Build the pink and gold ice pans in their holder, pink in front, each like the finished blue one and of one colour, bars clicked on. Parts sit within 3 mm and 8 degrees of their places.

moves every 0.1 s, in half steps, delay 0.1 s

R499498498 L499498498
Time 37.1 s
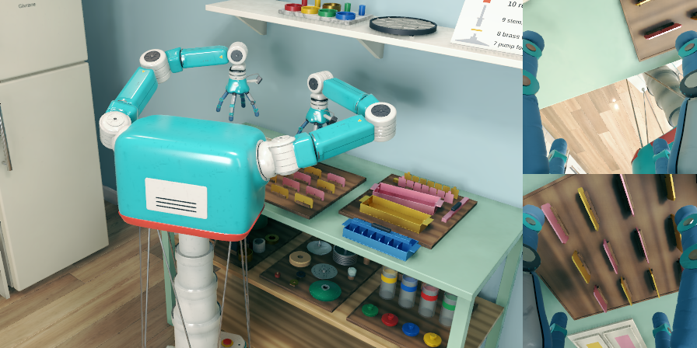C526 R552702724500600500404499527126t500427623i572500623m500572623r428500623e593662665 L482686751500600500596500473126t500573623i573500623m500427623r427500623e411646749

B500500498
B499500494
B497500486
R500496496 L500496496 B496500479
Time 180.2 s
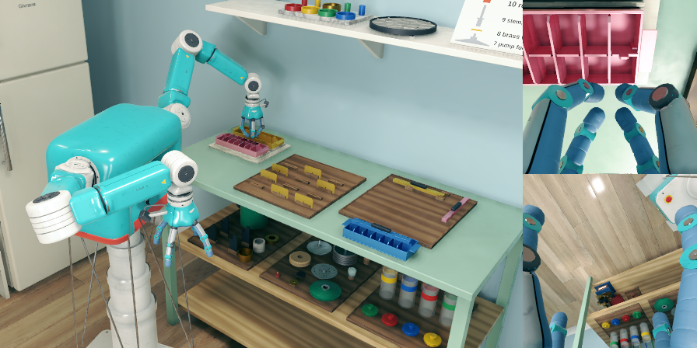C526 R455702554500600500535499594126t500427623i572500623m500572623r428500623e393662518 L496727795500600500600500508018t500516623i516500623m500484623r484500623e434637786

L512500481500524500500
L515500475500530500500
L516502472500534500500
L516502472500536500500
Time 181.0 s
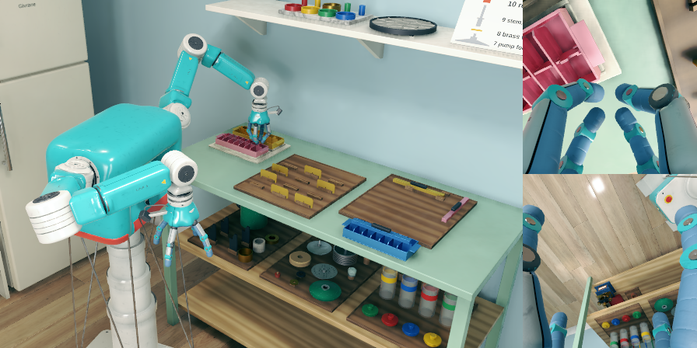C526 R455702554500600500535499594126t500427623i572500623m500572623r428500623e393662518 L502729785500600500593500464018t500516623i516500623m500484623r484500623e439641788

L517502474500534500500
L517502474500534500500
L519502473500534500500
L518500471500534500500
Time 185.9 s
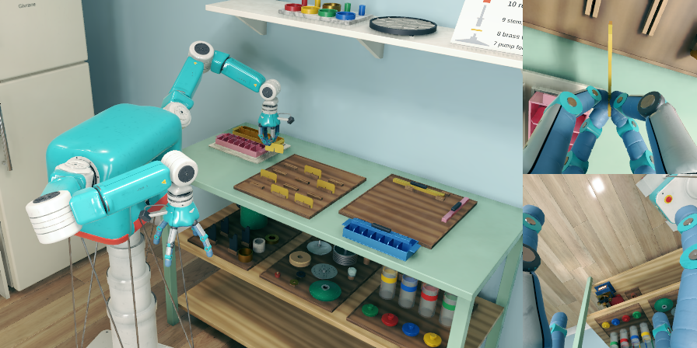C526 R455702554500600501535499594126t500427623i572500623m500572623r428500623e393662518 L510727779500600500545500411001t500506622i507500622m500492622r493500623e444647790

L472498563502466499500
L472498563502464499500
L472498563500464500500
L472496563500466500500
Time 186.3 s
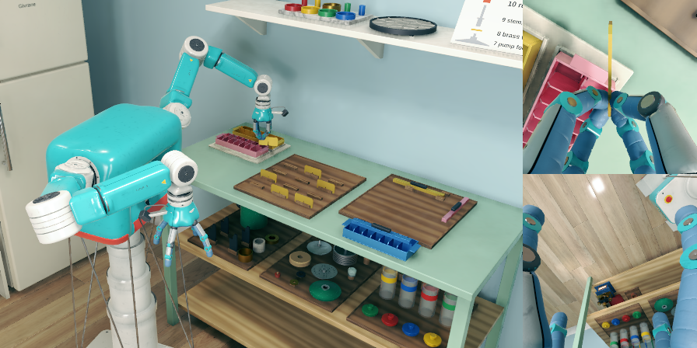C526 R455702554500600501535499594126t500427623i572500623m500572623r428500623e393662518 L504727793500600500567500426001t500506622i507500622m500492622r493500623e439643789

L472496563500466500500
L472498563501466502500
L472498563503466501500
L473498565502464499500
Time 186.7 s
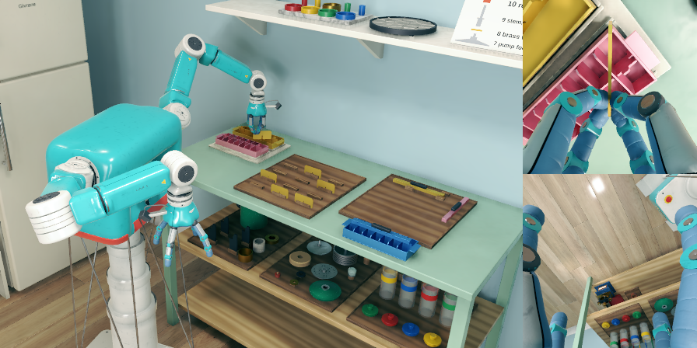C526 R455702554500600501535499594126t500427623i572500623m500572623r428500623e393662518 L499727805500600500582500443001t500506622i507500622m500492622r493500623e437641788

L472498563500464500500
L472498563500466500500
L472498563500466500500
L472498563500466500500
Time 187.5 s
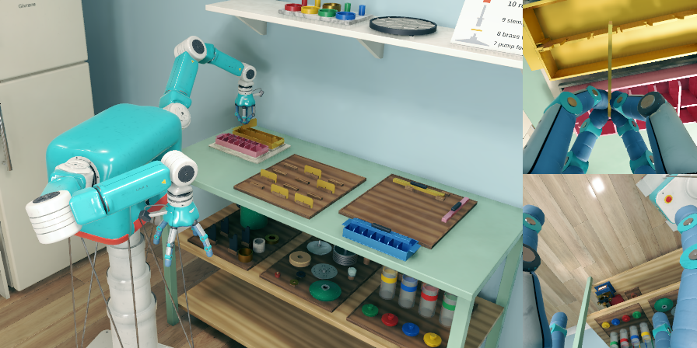C526 R455702554500600501535499594126t500427623i572500623m500572623r428500623e393662518 L486727834500600500600500497001t500506622i507500622m500492622r493500623e437644790

L480516545500474500500
L487522529500484500500
L494514513
L498504504502498499500
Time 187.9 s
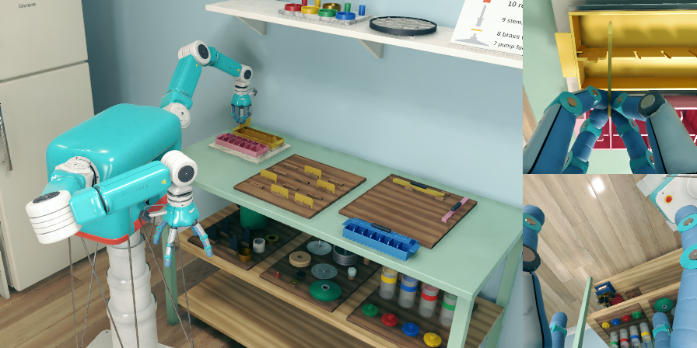C526 R455702554500600501535499594126t500427623i572500623m500572623r428500623e393662518 L483731841499600500599501510001t500506622i507500622m500492622r493500623e440647791

Li473501479r528501476
L498498501500500500500i473501479r528501476
L500498500i473501479r528501476
Li473501479r528501476
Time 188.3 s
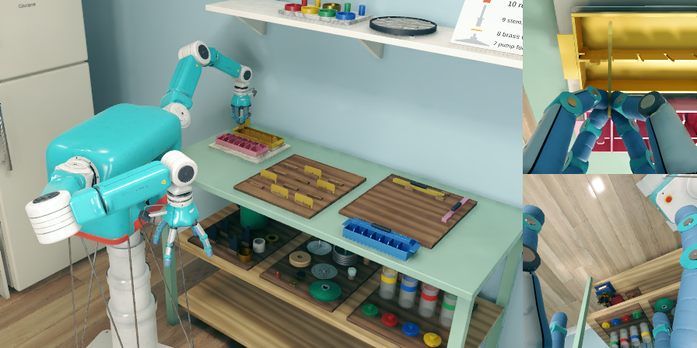C526 R455702554500600500535499594126t500427623i572500623m500572623r428500623e393662518 L483731841500600500599500511001t500506622i507500622m500492622r493500623e440647791

Li473501479r528501476
Li473501479r528501476
L498502501i473501479r528501476
L498510501i473501479r528501476
L498518501497500499500i473501479r529501476
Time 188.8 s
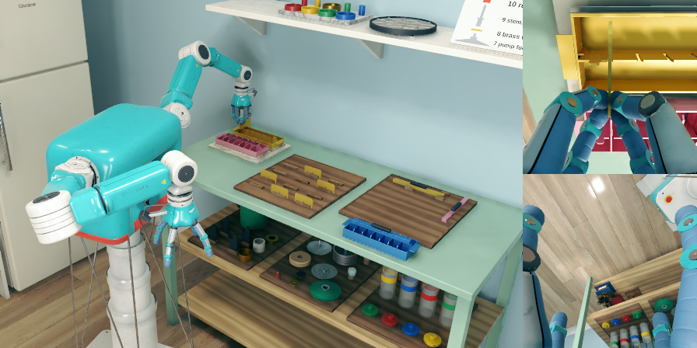C526 R455702554500600500535499594126t500427623i572500623m500572623r428500623e393662518 L483731841500600500599500511001t500506622i507500622m500492622r493500623e440647792

L498522501i473501479r529501476
L500524500i473502479r529501476
L499528498i473502479r529501476
L498524501i473502479r529502476
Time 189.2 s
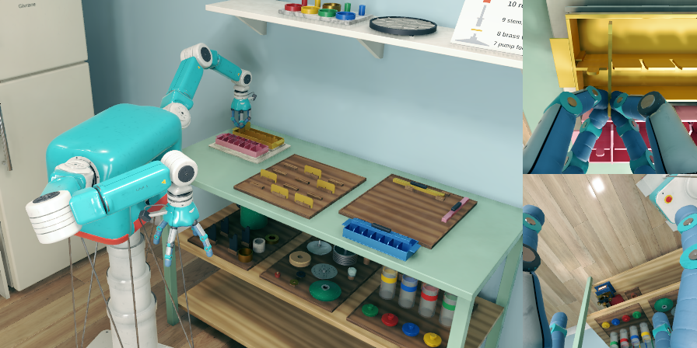C526 R455702554500600501535499594126t500427623i572500623m500572623r428500623e393662518 L483737841500600499599500511001t500506622i507500622m500492622r493500623e443650793

L500516500i473502479r529502476
L500506500i473502479r529502476
Li473502479r529502476
L498498501i473502479r529502476
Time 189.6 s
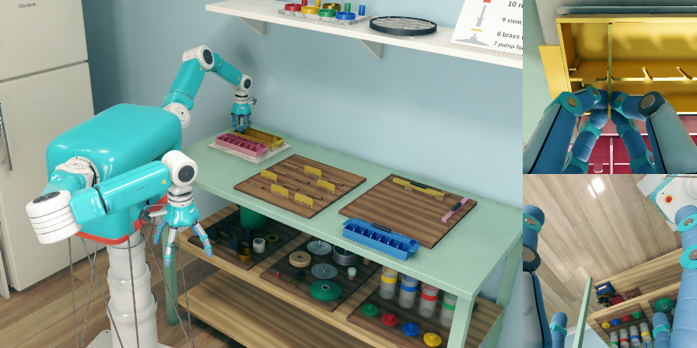C526 R455702554500600501535499594126t500427623i572500623m500572623r428500623e393662518 L483741841500600499599500511001t500506622i507500622m500492622r493500623e444651793

Li473502479r529502476
Li473502479r529502476
L500500500t500489494i485501491m500515491r516501490
L500504500t500499500i499500500m500501500r501500500
L498504501t500501500i501500500m500499500r499500500
L498498501t500502499i502500499m500497499r498500499
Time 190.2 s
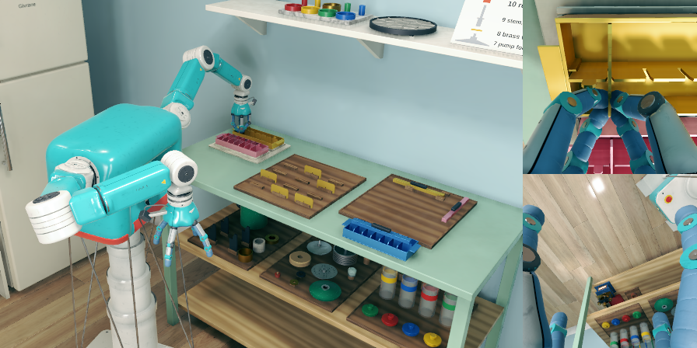C526 R455702554500600500535499594126t500427623i572500623m500572623r428500623e393662518 L483742841500600499599500511003t500508623i509500623m500491623r492500624e444652793

L500486500t500503499i503500499m500497499r497500499
L500472500t500506500i506500500m500494500r493500500
L500460496500502500500t500507500i507500500m500493501r492500500e479484496
L502454485500506500500t500505500i505500501m500495501r494500500e474480495
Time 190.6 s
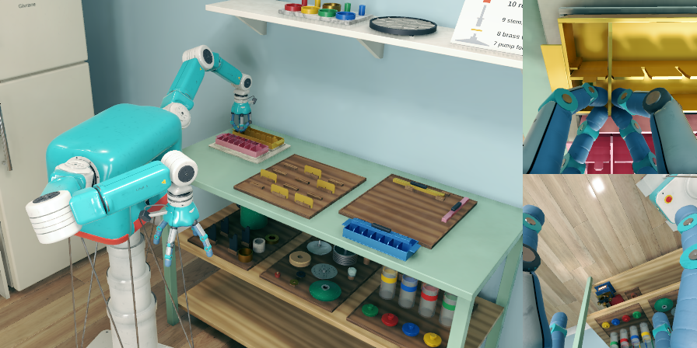C526 R455702554500600500535499594126t500427623i572500623m500572623r428500623e393662518 L483738841500600499599500510012t500512623i513500622m500487622r488500623e442650792

L508462467500514500500t500502500i502500500m500499500r498500500
L514478445500526500500
L516490430500534500500m500501500
L518496424500536500500
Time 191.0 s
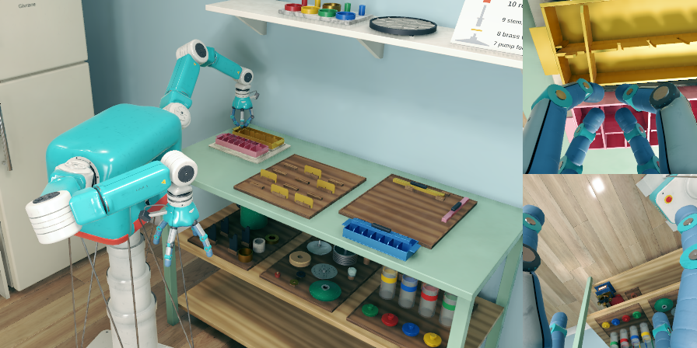C526 R455702554500600500535499594126t500427623i572500623m500572623r428500623e393662518 L485732834500600499600500499018t500516623i516500623m500484623r484500623e438645791

L518498424500536500500
L519498426499536498500
L518498424497534499500
L518498424498534501500
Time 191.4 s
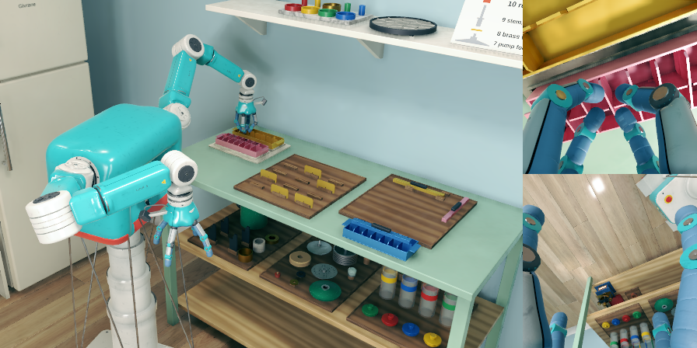C526 R455702554500600500535499594126t500427623i572500623m500572623r428500623e393662518 L490731815500600500595500469018t500516623i516500622m500485623r484500623e434640788

L519498426500536500500
L520498425500536500500
L518498424500534500500
L518498424498536501500
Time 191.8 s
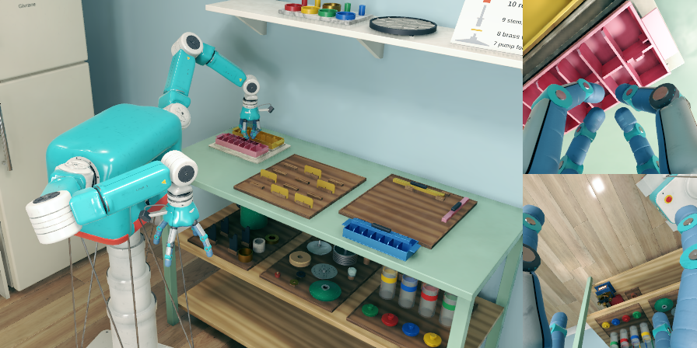C526 R455702554500600500535499594126t500427623i572500623m500572623r428500623e393662518 L494731801500600500585500447018t500516623i516500622m500485623r484500623e434639787

L518498424497536499500
L518498424499536498500e510512508
L519498426500534500500
L519498426500534500500
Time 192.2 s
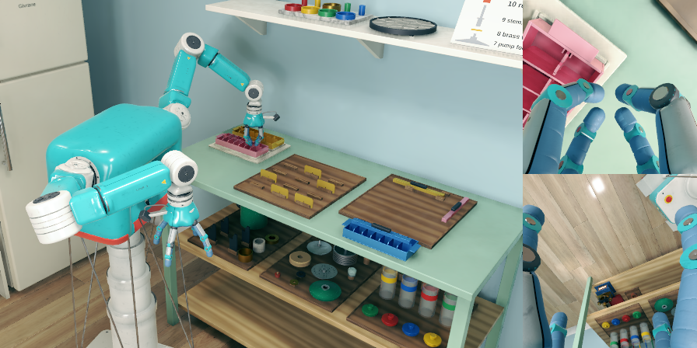C526 R455702554500600500535499594126t500427623i572500623m500572623r428500623e393662518 L498731782500600500565500424018t500516623i516500622m500485623r484500623e437641788

L518498424500536500500
L518498424498536501500
L519498426497536499500
L519498426499536498500
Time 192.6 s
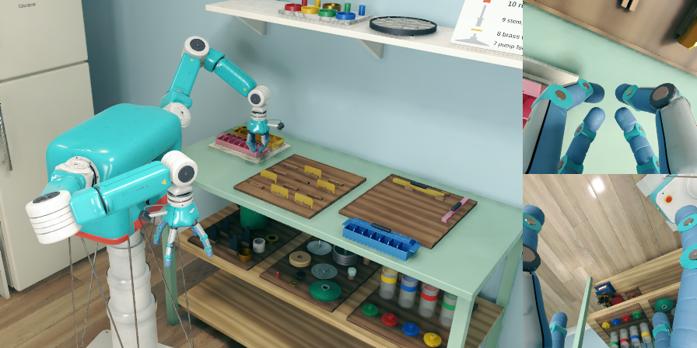C526 R455703554500600500535499594126t500427623i572500623m500572623r428500623e393662518 L502731766499600500542500409018t500516623i516500622m500485623r484500623e444646790

L516502425500534500500
L516508425500534500500
L514520438500528500500
L510532462500518500500
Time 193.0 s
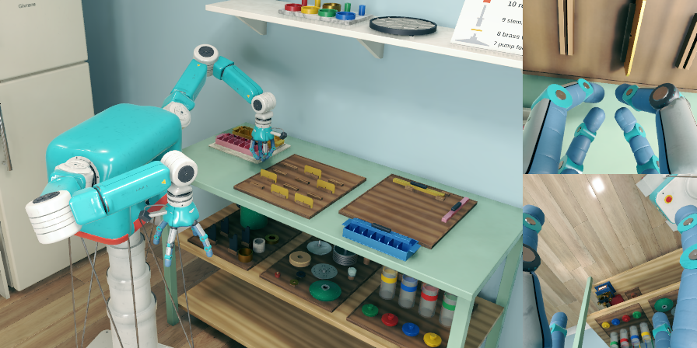C526 R455702554500600500535499594126t500427623i572500623m500572623r428500623e393662518 L507733749500600500517500401018t500516623i516500622m500485623r484500623e455655791

L503528482498510501500
L499512494
hold
L498498501
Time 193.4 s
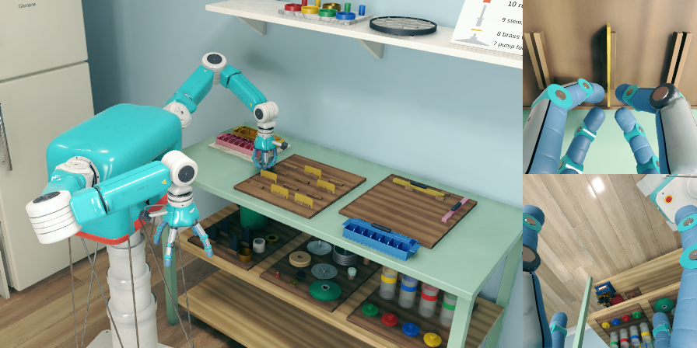C526 R455702554500600500535499594126t500427623i572500623m500572623r428500623e393662518 L508738745499600500511500401018t500516623i516500622m500485623r484500623e458659791

hold
hold
L501512502t500496500i497500500m500503500r504500500
L501526502m500504500
L501522502t500496500i496500500m500504500r505500500
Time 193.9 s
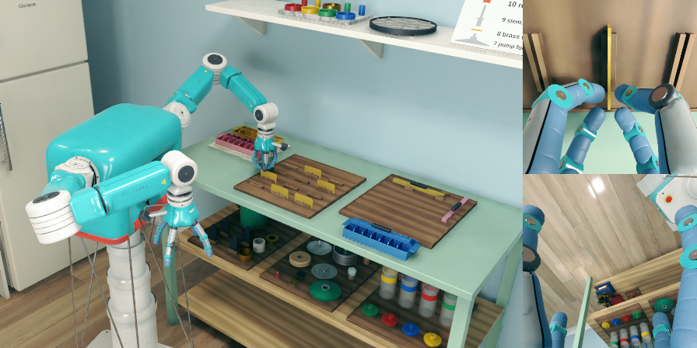C526 R455702554500600501535499594126t500427623i572500623m500572623r428500623e393662518 L508741746499600500511500401014t500513623i514500623m500486623r486500623e459660791

L501508502t500496500i496500500m500504500r505500500
Lt500496500i496500500m500505500r505500500
Lt500496500i496500500r505500500
L498498501t500495500i496500500r505500500
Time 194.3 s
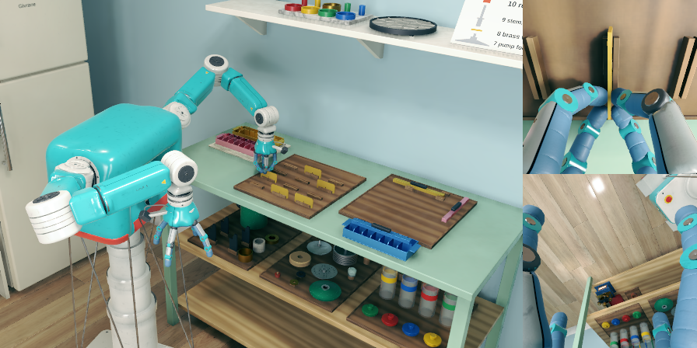C526 R455702554500600501535499594126t500427623i572500623m500572623r428500623e393662518 L508742746499600500511500401006t500509623i511500623m500490624r491500624e459661791

Lt500497498i496500498m500506497r506500497
Lt500489493i484500490m500518489r517500489
L498496501t500482486i474500480m500528479r527500478
L500490500t500480485i472500477m500529476r529500475
L500472500t500481486i474500479m500528477r528500476
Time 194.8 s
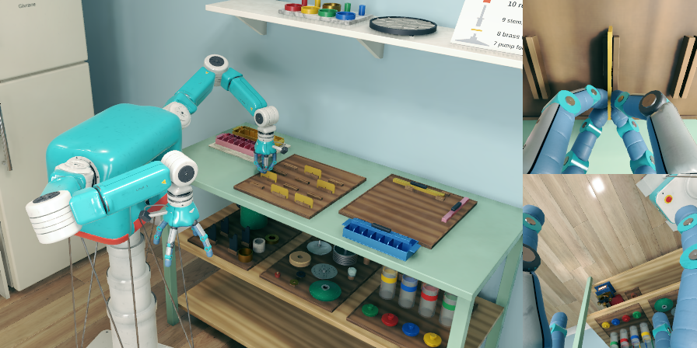C526 R455702554500600500535499594126t500427623i572500623m500572623r428500623e393662518 L508742746499600500511500401001t500507622i508500622m500492622r493500623e459661791

L498452501t500482487i474500480r528500477
L496438509502496499500
L496434521500490500500
L491450543500478500500
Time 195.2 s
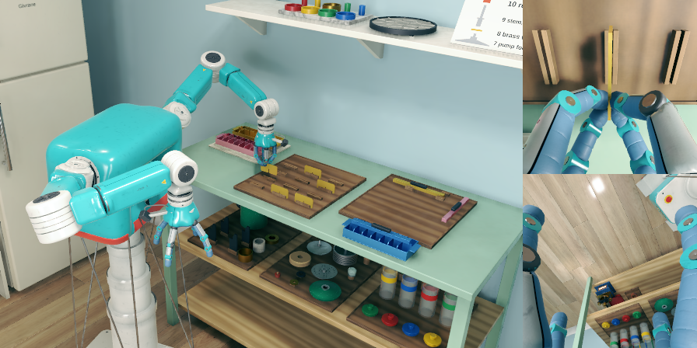C526 R455702554500600500535499594126t500427623i572500623m500572623r428500623e393662518 L508732747500600500513500401001t500507622i507500621m500493622r493500622e454654791

L488470563500470500500
L485486572500466500500
L485496572500464500500
L485498572500464500500e463478496
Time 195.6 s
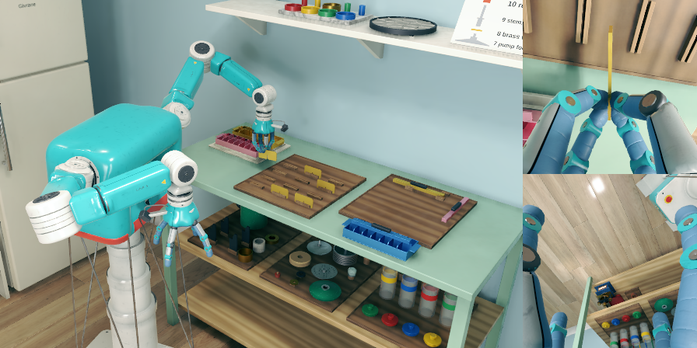C526 R455702554500600500535499594126t500427623i572500623m500572623r428500623e393662518 L505726761500600500535500406001t500507622i507500621m500493622r493500622e444645789

L486498574500464500500
L485498572502464499500
L485498572502466499500
L485498572500466500500
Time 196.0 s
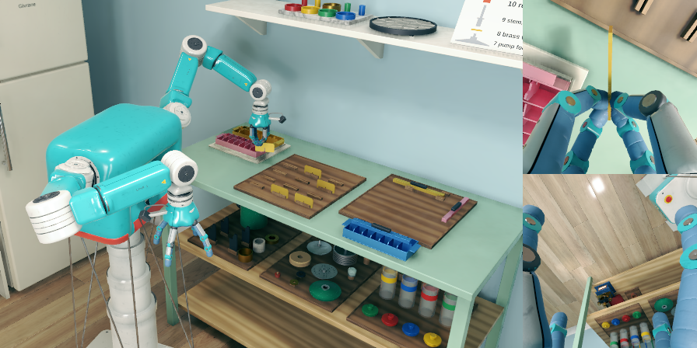C526 R455702554500600501535499594126t500427623i572500623m500572623r428500623e393662518 L502726776500600500559500419001t500507622i507500621m500493622r493500622e437641788

L485498572501464502500
L485498572503464501500
L485498572502466499500
L485496572500466500500
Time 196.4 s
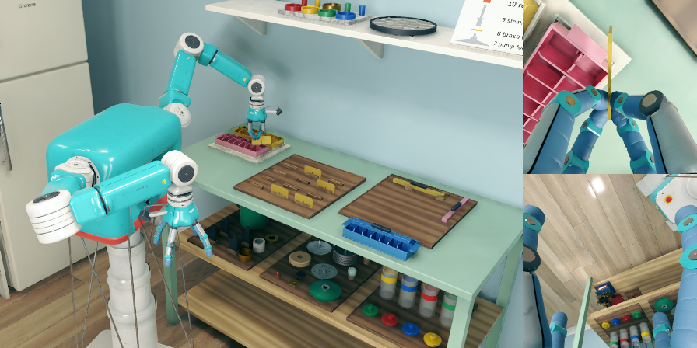C526 R455702554500600501535499594126t500427623i572500623m500572623r428500623e393662518 L499726790500600500577500436001t500507622i507500621m500493622r493500622e435639788

L485498572500464500500
L485498572500464500500
L486498571500466500500
L486498571502466499500
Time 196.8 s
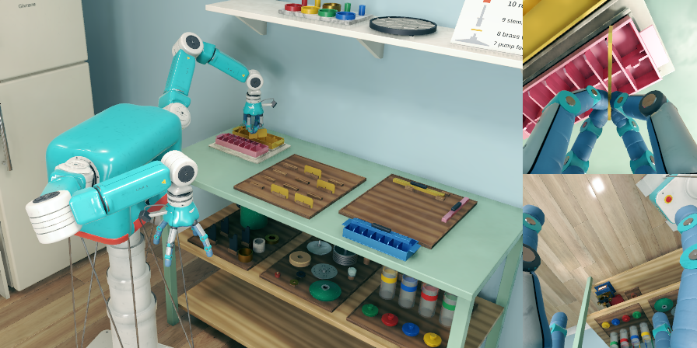C526 R455702554500600501535499594126t500427623i572500623m500572623r428500623e393662518 L495726808500600500592500462001t500507622i507500621m500493622r493500622e435640788

L485498572502466499500
L485498572500464500500
L485498572501464502500
L486502571501466502500
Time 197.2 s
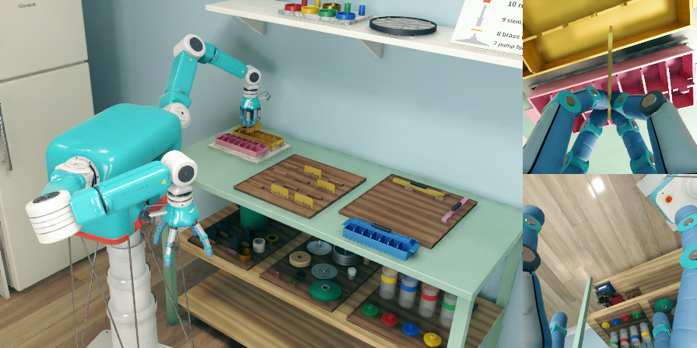C526 R455702554500600501535499594126t500427623i572500623m500572623r428500623e393662518 L493726822500600500599500484001t500507622i507500621m500493622r493500622e436642789

L486508566502468499500
L489518551502476499500
L492524533500484500500
L498516515500492500500
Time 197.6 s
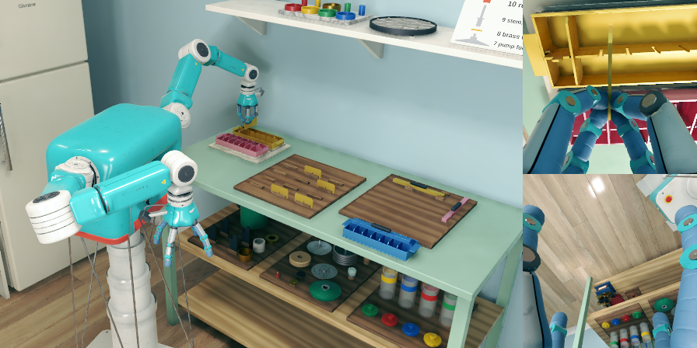C526 R455702554500600501535499594126t500427623i572500623m500572623r428500623e393662518 L490730836500600500600500509001t500507622i507500621m500493622r493500622e442648791

hold
Li475500481r528500476
L497498499
L497500499
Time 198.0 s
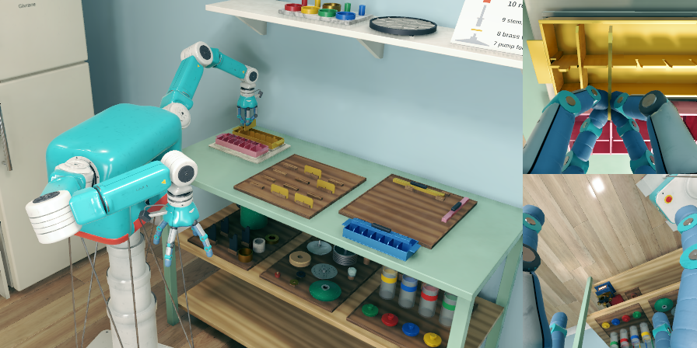C526 R455702554500600501535499594126t500427623i572500623m500572623r428500623e393662518 L490731838500600500599500511001t500507622i507500621m500493622r493500622e442648792

L496508498
L495518496
L498522497
L498524501
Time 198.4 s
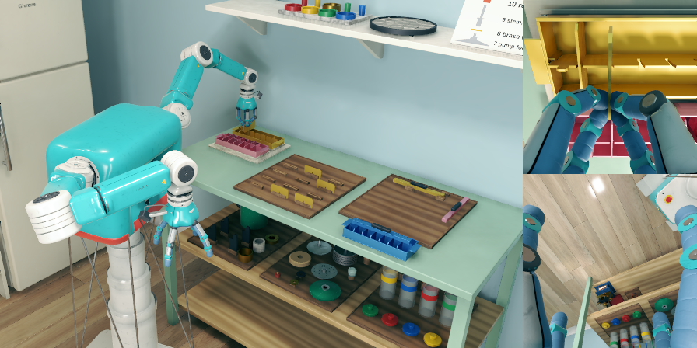C526 R455702554500600501535499594126t500427623i572500623m500572623r428500623e393662518 L489733837500600500599500511001t500507622i508500621m500493622r493500622e442648792

L498526501
L500526500
L500522500
L498516501
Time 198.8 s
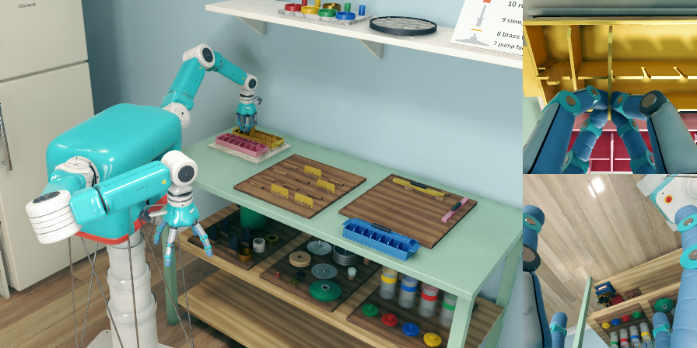C526 R455702554500600500535499594126t500427623i572500623m500572623r428500623e393662518 L489740837500600500599500511001t500507622i507500621m500493622r493500622e445651793

hold
L500500500
hold
hold
L498500501t500486491i480500487m499522484r523500483
